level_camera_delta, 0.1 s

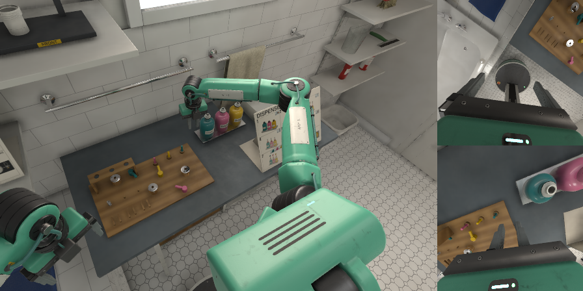R -50 784 746, 0 100 1, 92 -1 39, 25. L -269 585 145, 0 100 0, 54 0 84, 110. Base. Camera 957, 6 78 63, 100 -8 0

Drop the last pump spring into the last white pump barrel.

R463507462499498501500 L500500500 B500500500
